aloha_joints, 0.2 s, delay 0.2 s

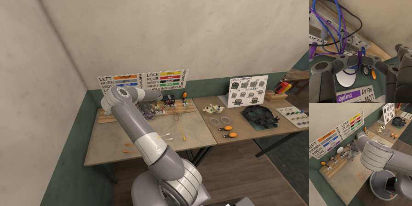R joints -26 64 -56 103 -54 -83 8, 687 -33 102, 38 41 -83, -49 85 19, 4, tips 0 -16 159, 30 95 176, 0 11 161, -30 94 176. Torso joints 866. Base. Camera 14 123 888, 64 -29 -71, -41 -91 0
[-0.446, 1.116, -0.974, 1.804, -0.951, -1.448, 0.141, 0.03, 0.000, -0.016, 0.159, 0.030, 0.095, 0.176, 0.000, 0.011, 0.161, -0.030, 0.094, 0.176, 0.866, 0.000, 0.000, 0.000]

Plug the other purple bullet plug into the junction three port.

[-0.332, 1.157, -0.892, 1.830, -0.701, -1.546, -0.295, 0.00, 0.000, 0.001, 0.148, 0.030, 0.095, 0.176, 0.000, -0.016, 0.142, -0.030, 0.094, 0.177, 0.866, 0.000, 0.000, 0.000]
